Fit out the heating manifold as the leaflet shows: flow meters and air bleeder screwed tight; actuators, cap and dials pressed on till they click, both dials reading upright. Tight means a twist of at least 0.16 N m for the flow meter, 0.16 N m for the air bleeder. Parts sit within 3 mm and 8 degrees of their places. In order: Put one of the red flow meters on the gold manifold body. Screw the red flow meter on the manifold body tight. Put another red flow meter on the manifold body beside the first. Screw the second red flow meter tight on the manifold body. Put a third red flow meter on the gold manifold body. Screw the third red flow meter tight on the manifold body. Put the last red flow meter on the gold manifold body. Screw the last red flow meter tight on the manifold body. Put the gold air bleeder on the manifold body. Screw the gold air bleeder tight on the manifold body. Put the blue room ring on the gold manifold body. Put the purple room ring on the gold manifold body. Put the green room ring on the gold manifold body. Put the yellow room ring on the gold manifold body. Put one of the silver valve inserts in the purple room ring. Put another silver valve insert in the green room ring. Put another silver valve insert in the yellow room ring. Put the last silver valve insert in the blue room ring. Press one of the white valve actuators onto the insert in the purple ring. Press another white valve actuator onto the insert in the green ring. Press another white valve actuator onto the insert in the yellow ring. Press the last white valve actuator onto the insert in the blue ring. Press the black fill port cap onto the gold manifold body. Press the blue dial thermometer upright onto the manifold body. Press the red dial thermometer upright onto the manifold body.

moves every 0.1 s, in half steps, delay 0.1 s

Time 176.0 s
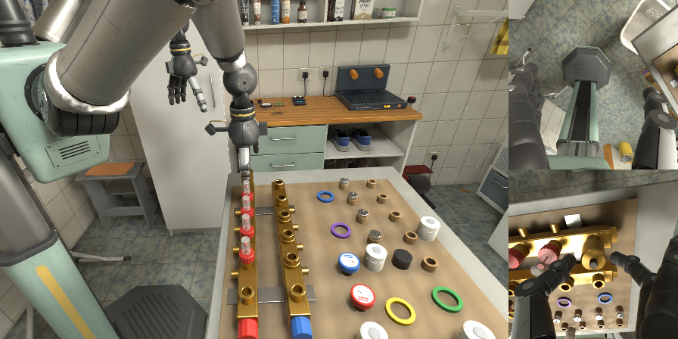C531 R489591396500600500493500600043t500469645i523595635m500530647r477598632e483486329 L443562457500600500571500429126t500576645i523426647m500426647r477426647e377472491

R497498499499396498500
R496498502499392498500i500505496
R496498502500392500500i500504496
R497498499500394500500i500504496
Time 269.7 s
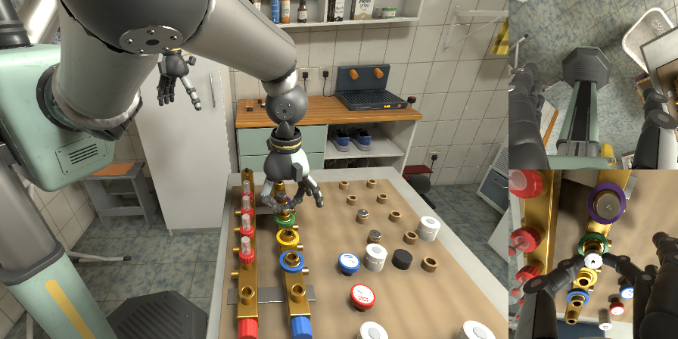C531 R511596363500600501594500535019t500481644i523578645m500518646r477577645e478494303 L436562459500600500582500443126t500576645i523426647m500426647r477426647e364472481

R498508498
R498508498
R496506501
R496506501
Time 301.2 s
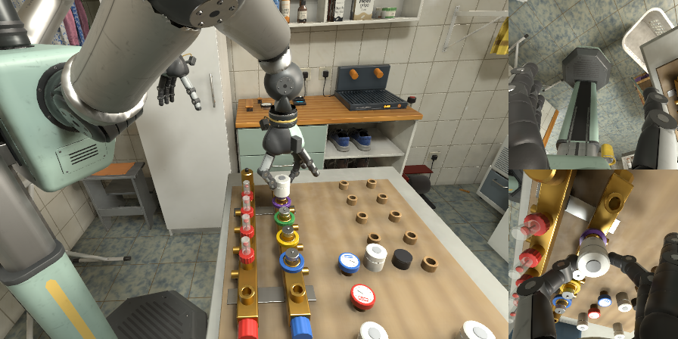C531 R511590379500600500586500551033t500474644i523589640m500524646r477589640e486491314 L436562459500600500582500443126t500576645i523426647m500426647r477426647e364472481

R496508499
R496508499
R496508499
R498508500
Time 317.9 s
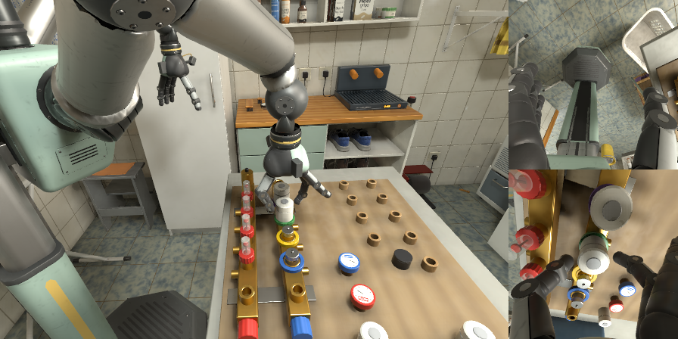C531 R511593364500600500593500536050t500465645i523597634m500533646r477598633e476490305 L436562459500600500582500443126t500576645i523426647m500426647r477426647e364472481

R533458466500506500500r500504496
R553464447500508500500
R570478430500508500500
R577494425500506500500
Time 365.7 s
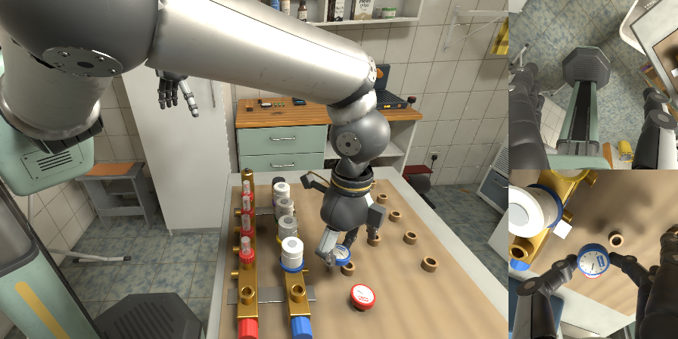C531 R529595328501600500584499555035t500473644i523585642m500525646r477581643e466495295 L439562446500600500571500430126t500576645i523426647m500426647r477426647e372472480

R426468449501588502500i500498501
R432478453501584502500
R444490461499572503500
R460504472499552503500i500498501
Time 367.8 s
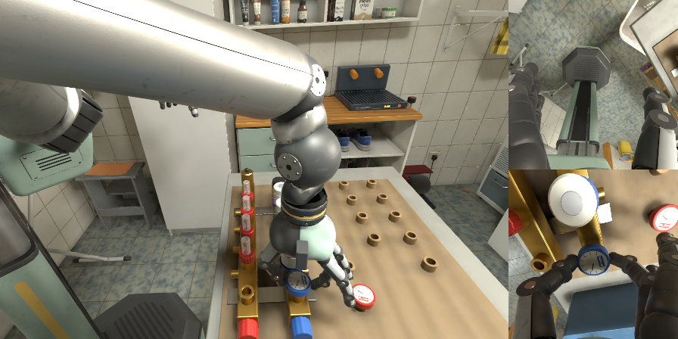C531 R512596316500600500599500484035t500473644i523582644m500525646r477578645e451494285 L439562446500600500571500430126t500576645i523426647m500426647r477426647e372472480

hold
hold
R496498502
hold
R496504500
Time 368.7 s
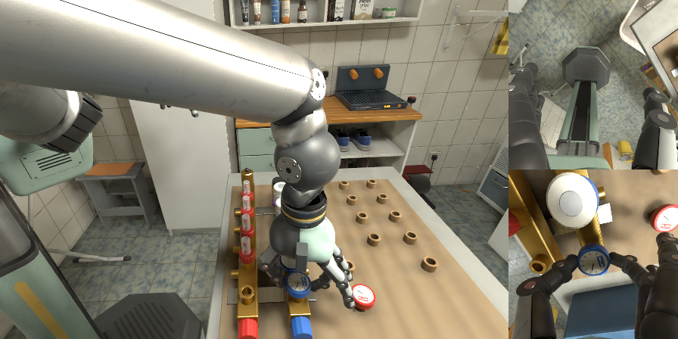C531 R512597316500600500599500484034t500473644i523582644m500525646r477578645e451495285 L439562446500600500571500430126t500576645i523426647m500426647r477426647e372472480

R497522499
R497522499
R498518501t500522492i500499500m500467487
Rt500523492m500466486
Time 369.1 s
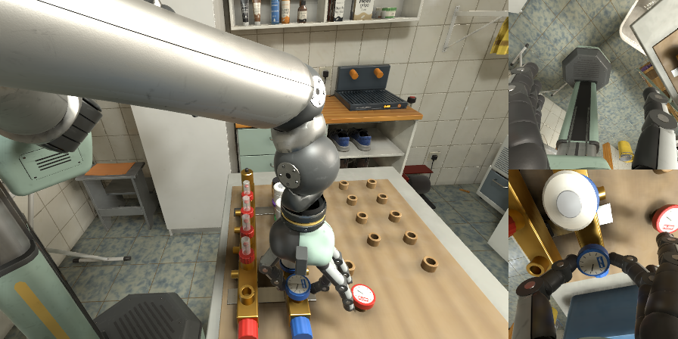C531 R512599316500600500599500484034t500473644i523582644m500525645r477578645e452496285 L438562446500600500571500430126t500576645i523426647m500426647r477426647e372472480

Rt500524491i500498501m500465485
R497512499t500525491i500497501m500464484
R497504499
R498500501
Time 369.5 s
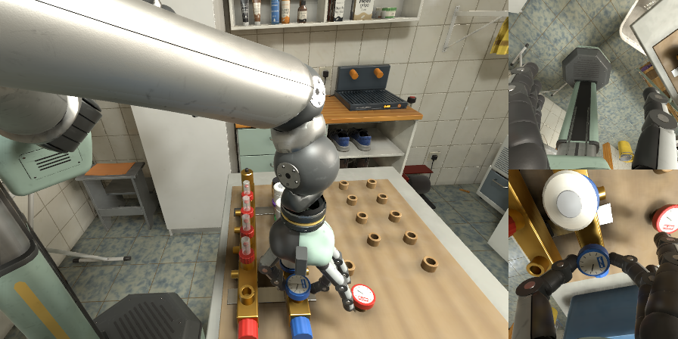C531 R512599316500600500599500484034t500473644i523579645m500525645r477578645e452496285 L439562446500600500571500430126t500576645i523426647m500426647r477426647e372472480

R496494502
R496494502
hold
hold
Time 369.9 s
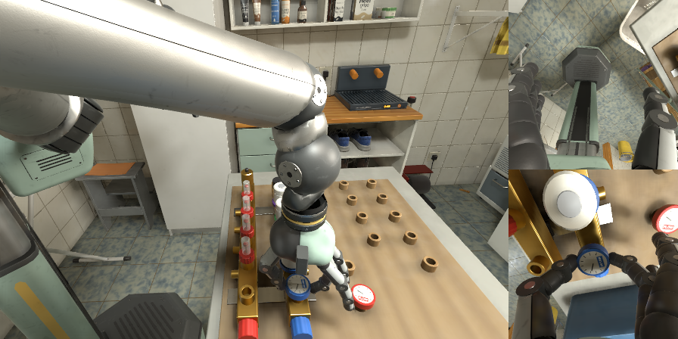C531 R512598316500600500599500484034t500473644i523578645m500525645r477578645e452495285 L439562446500600500571500430126t500576645i523426647m500426647r477426647e372472480

hold
Rt500521493m500469488
Rt500509498m500486497
Rt500499500m500499500
Rm500500499
R497496499m500500499
Rt500499500m500500499
Rt500498500m500501500
Rt500494500i500506497m500506501r500506497
Rt500493500i500515492r500513493
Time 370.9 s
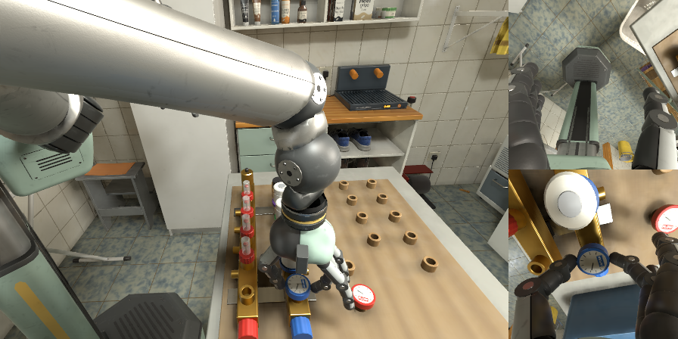C531 R512598316500600500599500484040t500470645i523578645m500528646r477578645e451495285 L439562446500600500571500430126t500576645i523426647m500426647r477426647e372472480

Rt500495500i500517490r500514492
Rt500498500i500515490r500513492
Ri500511492r500511493
Ri500508494m500501500r500509494
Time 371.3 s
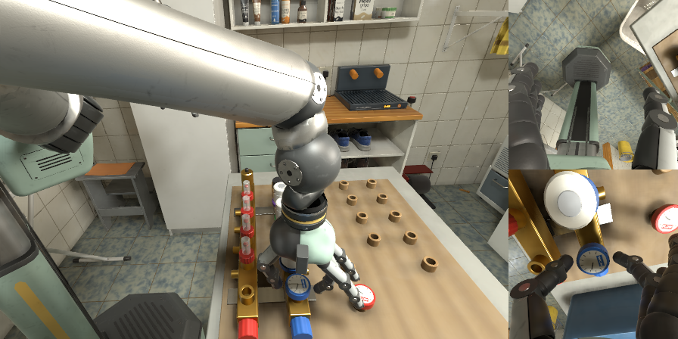C531 R512598316500600500599500484051t500465645i523594636m500533647r477592637e451495285 L439562446500600500571500430126t500576645i523426647m500426647r477426647e372472480

R496498502r500506495
Ri500502498r500503497
R496494500r500503497
R497490499
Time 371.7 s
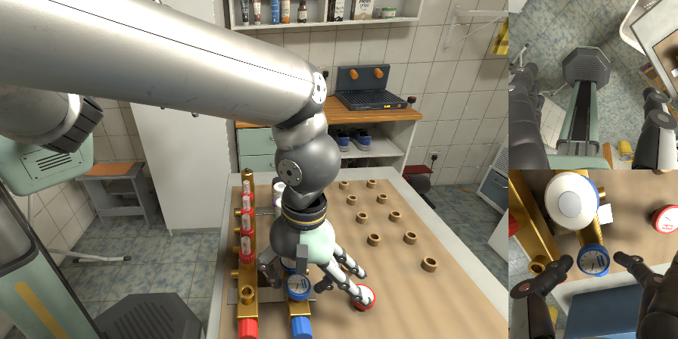C531 R512598316500600500599500484051t500465645i523602630m500534647r477599632e451495285 L439562446500600500571500430126t500576645i523426647m500426647r477426647e372472480

R498482501i500503497r500503498
R498476501
R516466502500486500500r500503497
R543458503499468498500r500502498
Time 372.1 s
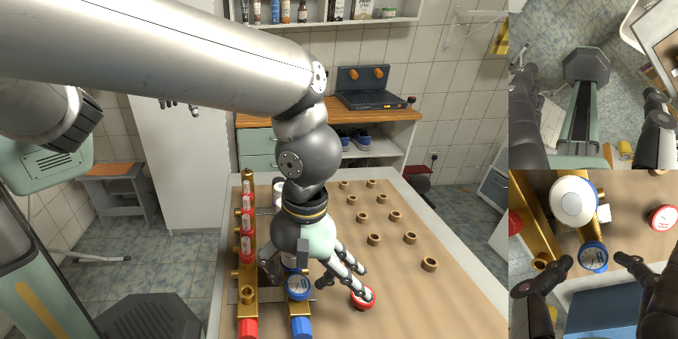C531 R512595316500600500599500484051t500465645i523600631m500534647r477601631e450494285 L439562446500600500571500430126t500576645i523426647m500426647r477426647e372472480

R567468508500456500500
R583484510500452500500
R589508510500452500500
R584528508499454498500
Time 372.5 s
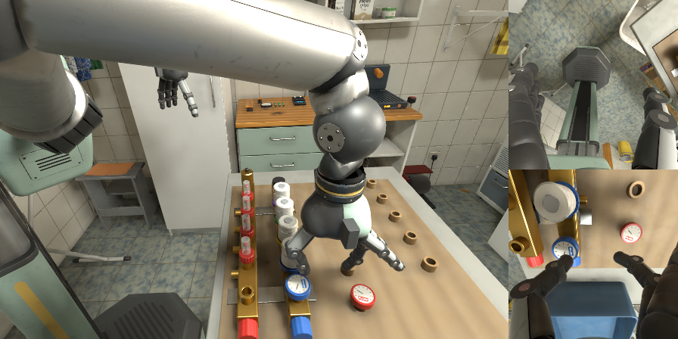C531 R526588317500600500599500513051t500465645i523601631m500534647r477603629e460494291 L439562446500600500571500430126t500576645i523426647m500426647r477426647e372472480

R563546506501462497500
R540556502501472497500
R518550501499484498500
R507540501
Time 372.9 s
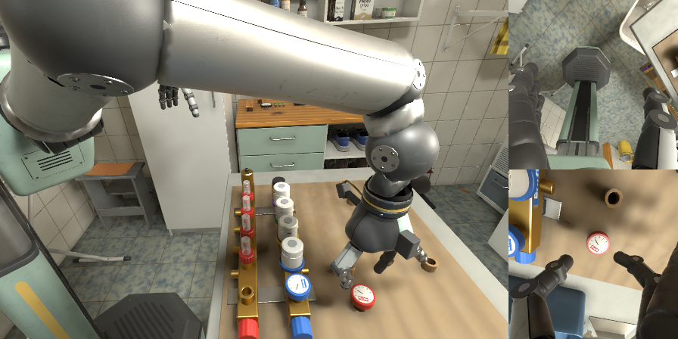C531 R541598319499600501591500541051t500465645i523601631m500534647r477603629e473501298 L439562446500600500571500430126t500576645i523426647m500426647r477426647e372472480

R500522500
R498506501
hold
hold
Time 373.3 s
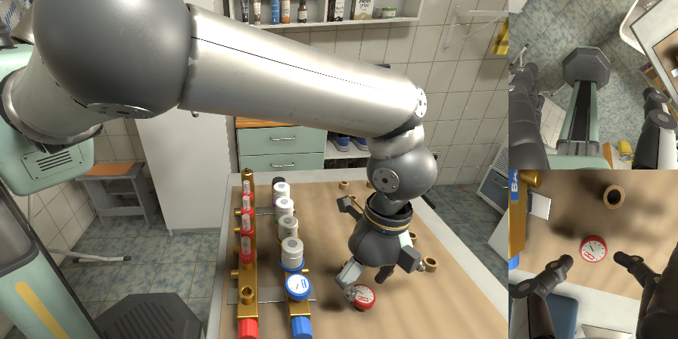C531 R542604319500600500590500543051t500465645i523601631m500534647r477603629e475505298 L439562446500600500571500430126t500576645i523426647m500426647r477426647e372472480

R496510500
R495522498e505508502
R497524497
R497520499
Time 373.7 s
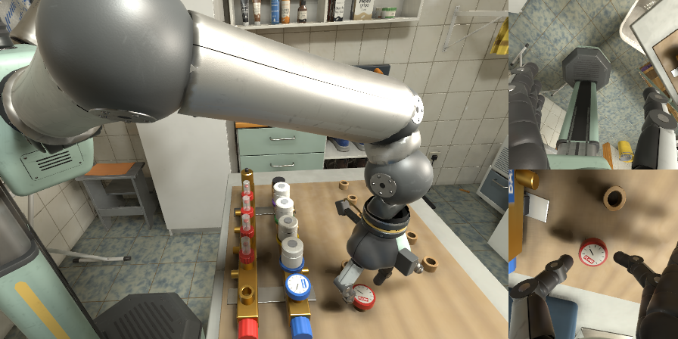C531 R542607319500600500590500543051t500465645i523601631m500534647r477603629e475506298 L439562446500600500571500430126t500576645i523426647m500426647r477426647e372472480

R496516500
R496510500
hold
hold
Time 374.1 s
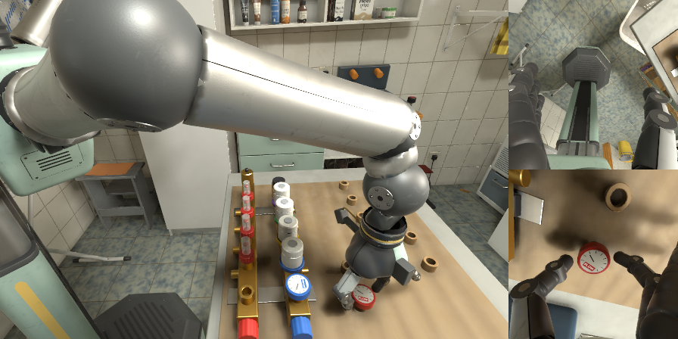C531 R542611319500600500590500543051t500465645i523601631m500534647r477603629e476508298 L439562446500600500571500430126t500576645i523426647m500426647r477426647e372472480

R497498499
hold
Rt500501500i500502498m500498500
Rt500505500m500495500
Rt500508500
Rt500504500m500495500
Rt500504500m500495500
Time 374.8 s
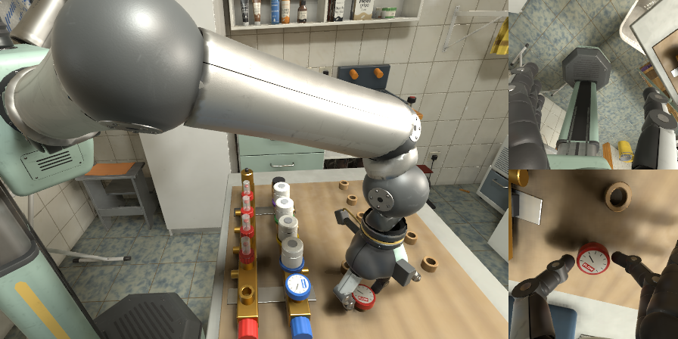C531 R542611319500600500590500543045t500468645i523600632m500530647r477603629e476508298 L439562446500600500571500430126t500576645i523426647m500426647r477426647e372472480

Rt500504500m500495500
Rt500509498i500501499m500486496r500498502
Rt500518494i500499501m500472489r500494505
R496496500t500526490i500496504m500462482
R496490500i500494505r500494505
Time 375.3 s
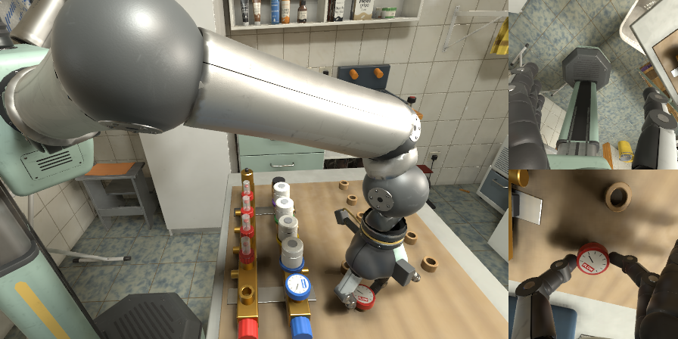C531 R542611319500600500590500543036t500472644i523599633m500526646r477601631e476508298 L439562446500600500571500430126t500576645i523426647m500426647r477426647e372472480

R496484500t500526490i500493505m500462482r500494505
R496474500i500494505m500463483r500494505
R494464501499496498500i500495503r500493505
R478450499499470498500
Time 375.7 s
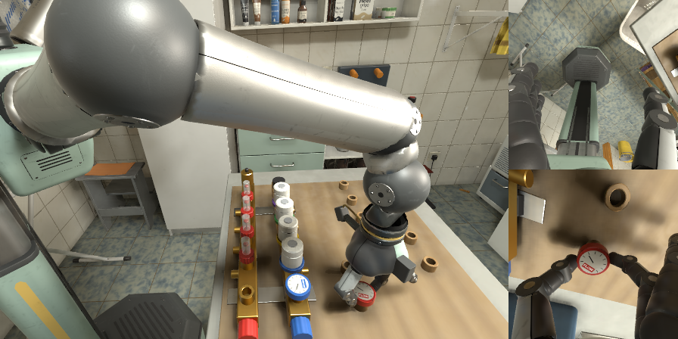C531 R542608319500600500590500543035t500473644i523592638m500526646r477594637e476506298 L439562446500600500571500430126t500576645i523426647m500426647r477426647e372472480

R455438497500440500500
R437432494500426500500t500525491r500497502
R426432495500420500500
R420436495500418500500
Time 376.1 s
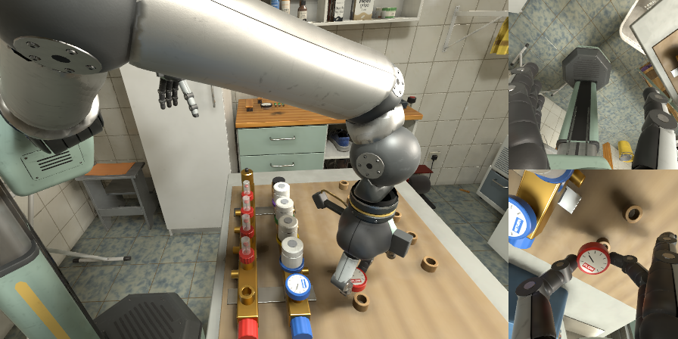C531 R534596318501600500568499573035t500473644i523584643m500526646r477588640e467494297 L439562446500600500571500430126t500576645i523426647m500426647r477426647e372472481

R418440496501420502500e429430502
R417444494501420502500e425436504
R414448493500420500500t500524492m500464484e421466484
R411456495500416500500e421502458
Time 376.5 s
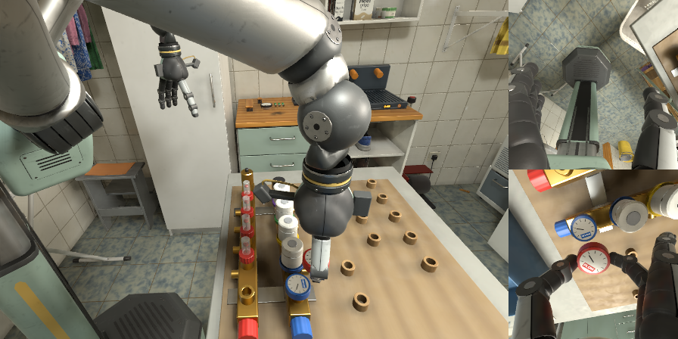C531 R517584317500600501513499599035t500473644i523584643m500526646r477587641e450479296 L439562446500600500571500430126t500576645i523426647m500426647r477426647e372472480

R408466494498410501500e425530443
R412488492498408501500e436530451
R419512493499412503500t500523492m500465485e447534457
R445542498499444503500m500466485e480540467
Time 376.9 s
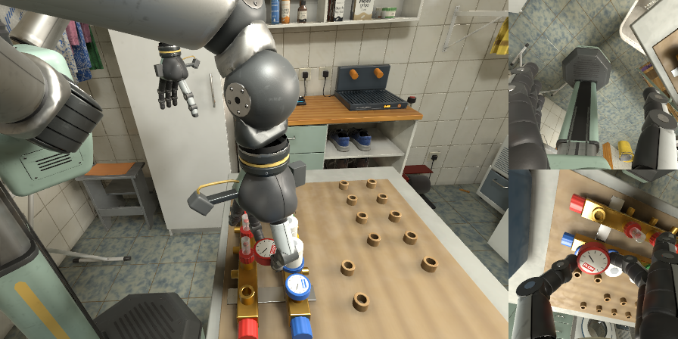C531 R497577316501600500449500586035t500473644i523584643m500526646r477587642e432482286 L439562446500600500571500430126t500576645i523426647m500426647r477426647e372472480

R472564501499476503500t500522492m500466486
R492558501
R497542499500500500500
R497520499
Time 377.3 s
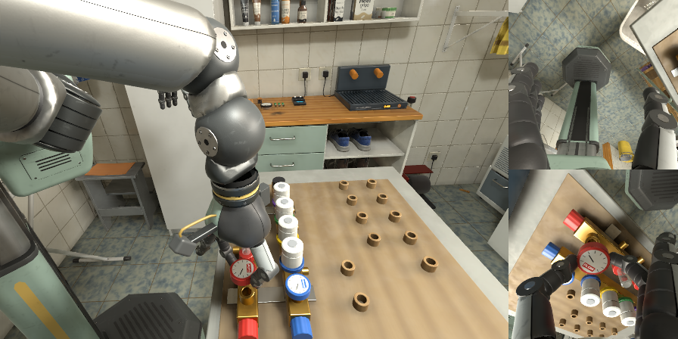C531 R490589316499600500428499570035t500473644i523584643m500526646r477587642e431489281 L439562446500600500571500430126t500576645i523426647m500426647r477426647e372472480

R496504500
hold
hold
hold
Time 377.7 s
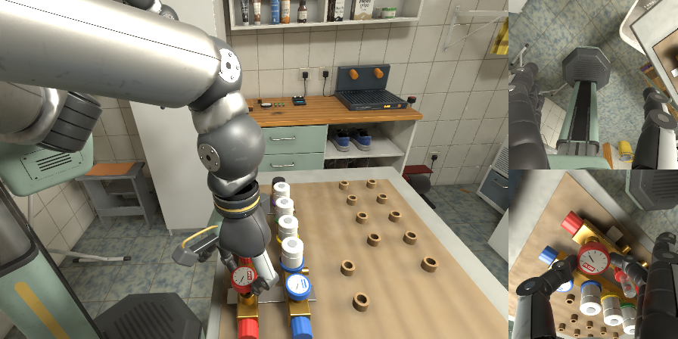C531 R490592316499600500428499570035t500473644i523584643m500526646r477587642e431490280 L439562446500600500571500430126t500576645i523426647m500426647r477426647e372472480

R500502500500504500500
R500506500500510500500
R498508501500512500500
R498508501500508500500
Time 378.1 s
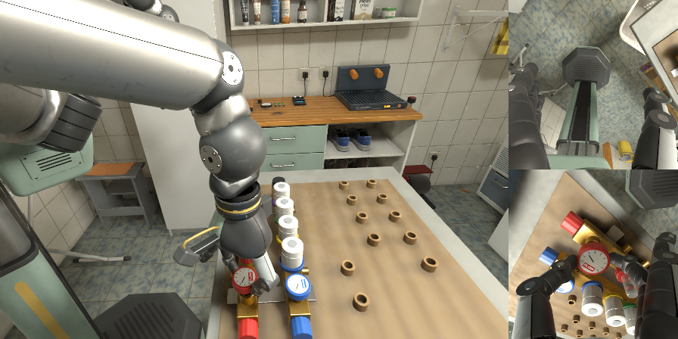C531 R490592315499600500431499572035t500473644i523584643m500526646r477587642e432490280 L439562446500600500571500430126t500576645i523426647m500426647r477426647e372472480

R496508502
R496508500
R497506499
R497506499
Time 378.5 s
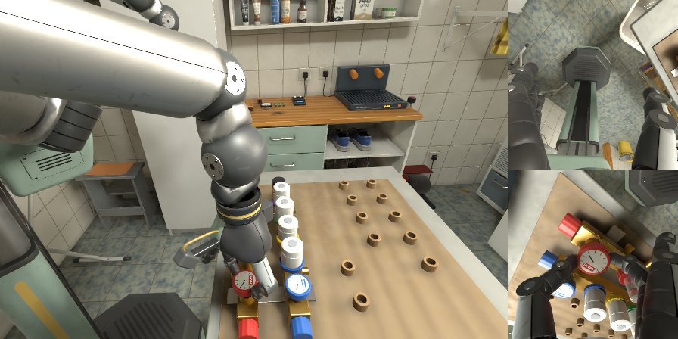C531 R490595316499600500434499575035t500473644i523584643m500526646r477587642e434491280 L439562446500600500571500430126t500576645i523426647m500426647r477426647e372472480

R498506501
R496506502
R496496500
hold
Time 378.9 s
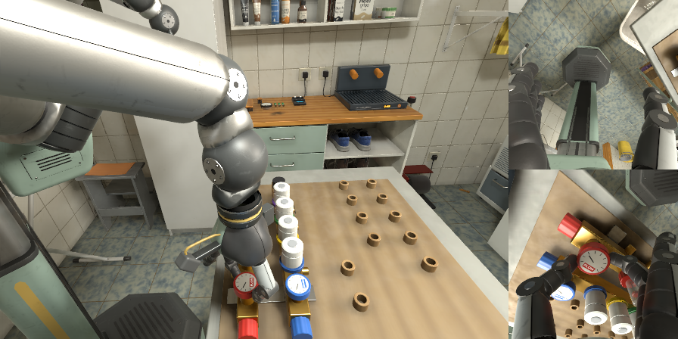C531 R491596316499600500434499575035t500473644i523584643m500526646r477587642e434492280 L439562446500600500571500430126t500576645i523426647m500426647r477426647e372472480

hold
hold
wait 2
R497506499
R497512499
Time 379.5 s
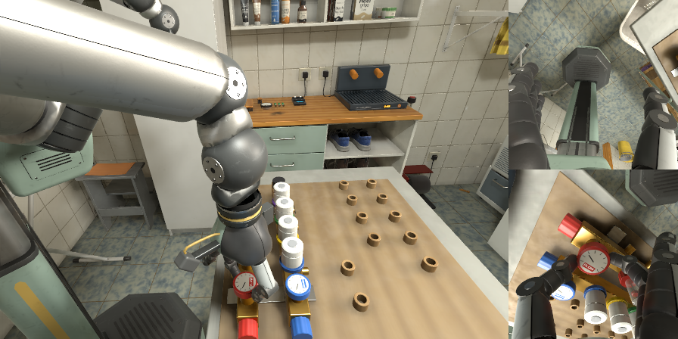C531 R491596316499600500434499575035t500473644i523584643m500526646r477587642e434492280 L439562446500600500571500430126t500576645i523426647m500426647r477426647e372472480

R496514500
R496516500
R496518500
R496522502500500500500
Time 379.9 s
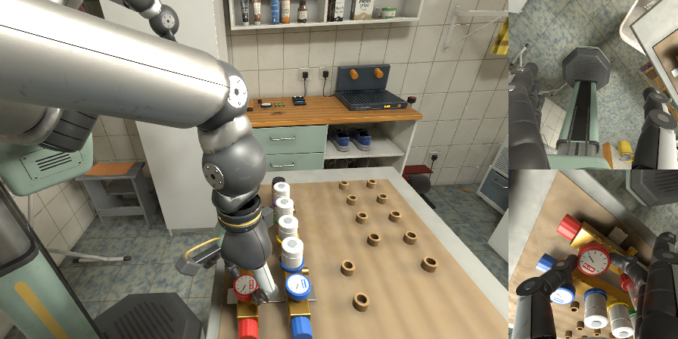C531 R491598316500600500434500575035t500473644i523584643m500526646r477587642e435492280 L439562446500600500571500430126t500576645i523426647m500426647r477426647e372472480

R498522501
R496518500
Rt500524491m500463484
R496516500t500525491m500463483
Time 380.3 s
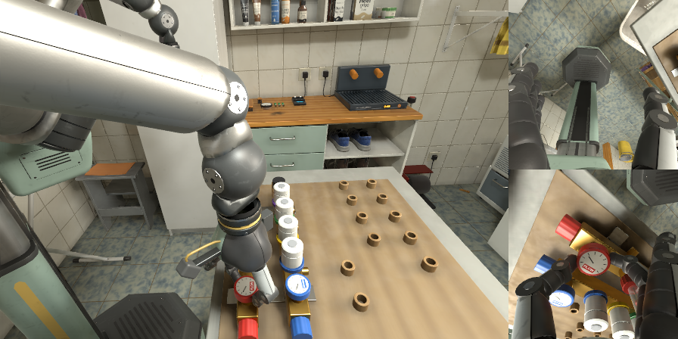C531 R491599316500600500434500575035t500473644i523584643m500525645r477587642e435493279 L438562446500600500571500430126t500576645i523426647m500426647r477426647e372472480

R497510499
R496504500
R496498500
R496494500
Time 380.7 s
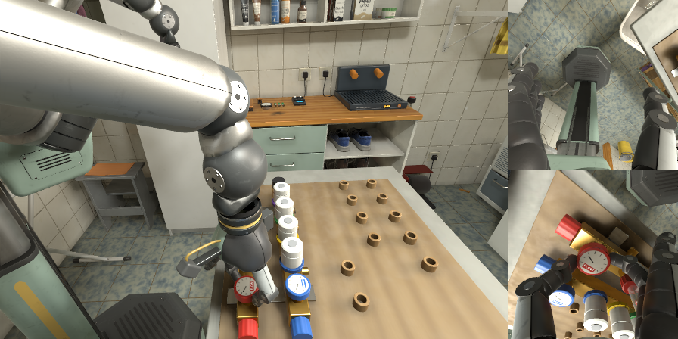C531 R491599316500600500434500575035t500473644i523584643m500525645r477587642e435493280 L439562446500600500571500430126t500576645i523426647m500426647r477426647e372472480

R496494500
hold
hold
Rt500513496i500503499m500480493
Rt500501500i500501500m500499500
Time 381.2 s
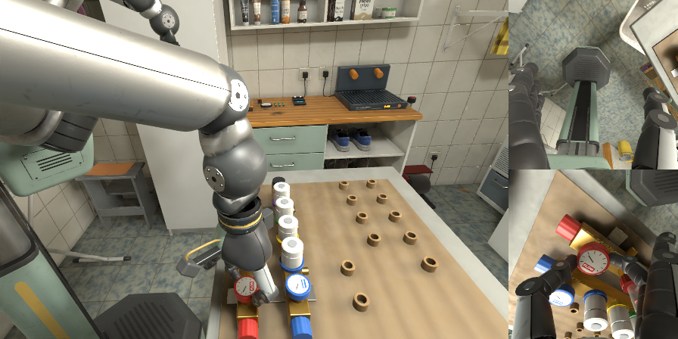C531 R491598316499600500434499575035t500473644i523584643m500525646r477587642e435492280 L439562446500600500571500430126t500576645i523426647m500426647r477426647e372472480

Rt500499500m500501500
Ri500498501
Rt500500499
Rt500499500i500499500m500501500r500501499
Rt500495500i500505497m500505500r500504498
Rt500490500i500512492m500510500r500509494
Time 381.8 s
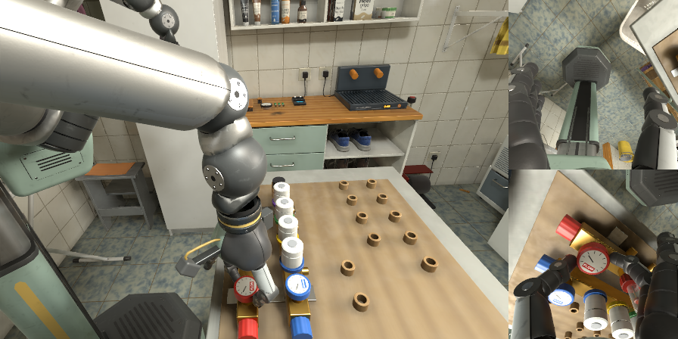C531 R490598316499600500434499575040t500470644i523583644m500528646r477587642e435492280 L439562446500600500571500430126t500576645i523426647m500426647r477426647e372472480

Rt500489500i500513491m500510500r500510493
Rt500493501i500511492r500511492
R498498501i500509493r500505495
Ri500507494r500504496
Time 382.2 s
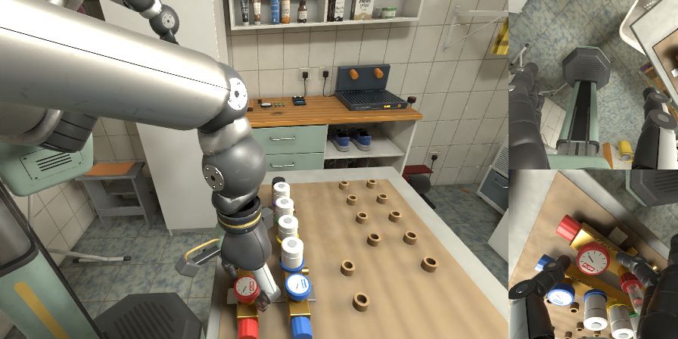C531 R490598316499600500434499575060t500460645i523597634m500538646r477598634e435492280 L439562446500600500571500430126t500576645i523426647m500426647r477426647e372472480

Rr500504496
Rr500503498
R497494499
R497490499r500504497
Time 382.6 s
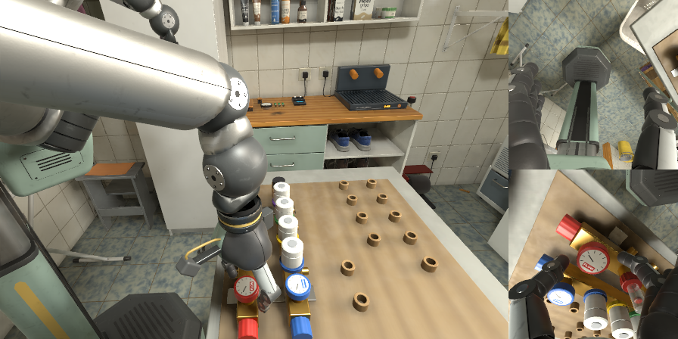C531 R491598316499600500434499575061t500459645i523602630m500539646r477597634e435492280 L439562446500600500571500430126t500576645i523426647m500426647r477426647e372472480

R496486500r500504496
R496478500
R495462504r500503497
R495438513
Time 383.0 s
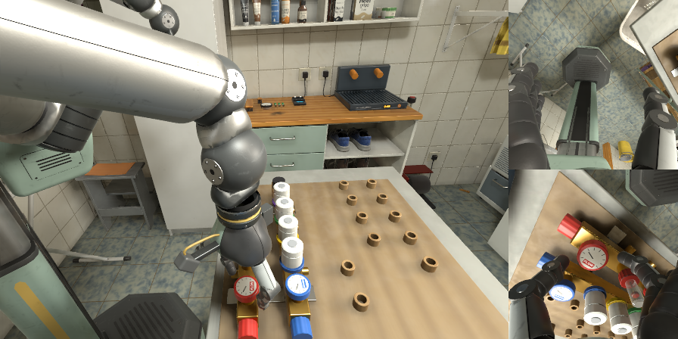C531 R490595316499600500434499575061t500459645i523602629m500539646r477599632e433491280 L439562446500600500571500430126t500576645i523426647m500426647r477426647e372472480

R494420522
R492410527
R490412528500500500500
R490418528r500504496
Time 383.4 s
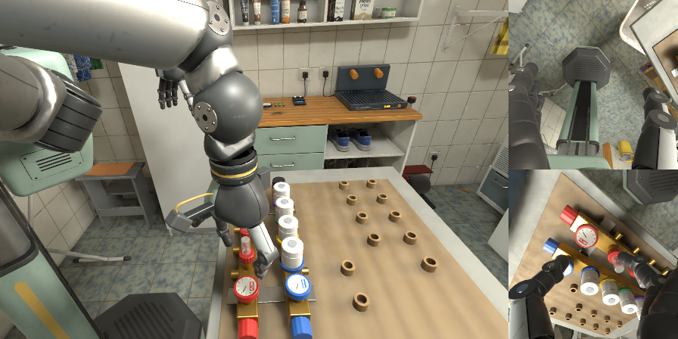C531 R490579320500600500434500575061t500459645i523602629m500539646r477600632e429485282 L439562446500600500571500430126t500576645i523426647m500426647r477426647e372472480

R491434525
R493454520
R495474513
R496488506
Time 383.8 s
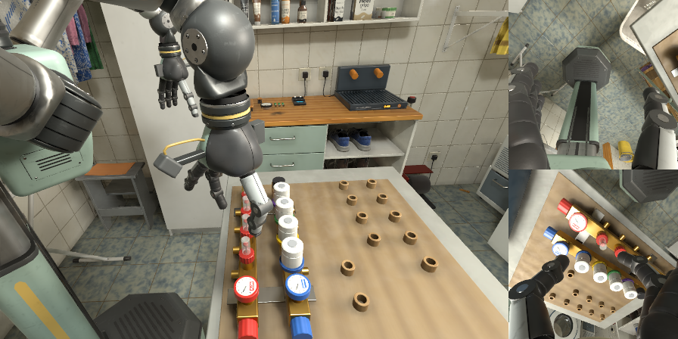C531 R489565325500600500434500575061t500459645i523602629m500539646r477600632e426480286 L439562446500600500571500430126t500576645i523426647m500426647r477426647e372472480

hold
hold
hold
hold
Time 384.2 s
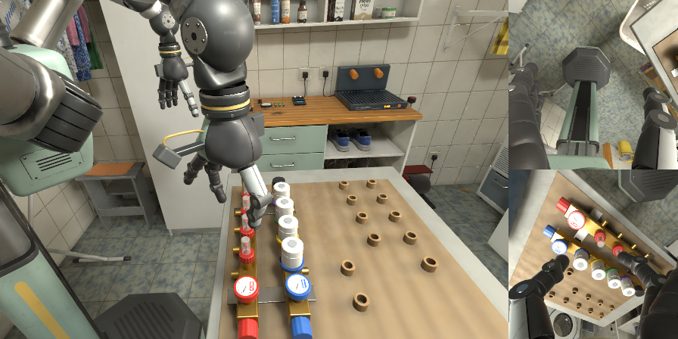C531 R488564326500600500434500575061t500459645i523602629m500539646r477600632e426480286 L439562446500600500571500430126t500576645i523426647m500426647r477426647e372472480

hold
hold
hold
hold
